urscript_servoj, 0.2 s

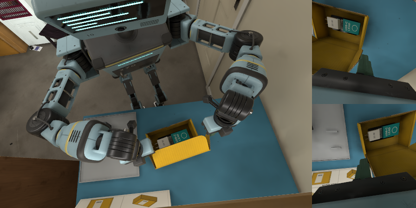R joints 131 26 -84 83 -82 93 -119, 574 -106 183, 10 12 -99, 3 99 13, 0. L joints 130 33 -83 83 97 -93 47, 594 170 185, 13 -14 -98, 7 99 -13, 0. Torso joints 381. Base. Camera 647 -31 798, -38 6 -92, 36 93 -9
servoj([2.2778, 0.4565, -1.4608, 1.4526, -1.4287, 1.6305, -2.0818]) # right
rq_move(255) # right
servoj([2.2633, 0.5807, -1.4419, 1.4406, 1.6900, -1.6296, 0.8229]) # left
rq_move(255) # left
set_torso([0.381])
set_base([0.000, 0.000, 0.0000])

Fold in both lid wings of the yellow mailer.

servoj([2.2694, 0.3989, -1.4756, 1.3759, -1.4214, 1.6565, -2.1008]) # right
servoj([2.2627, 0.4996, -1.4521, 1.3811, 1.7062, -1.6724, 0.8478]) # left
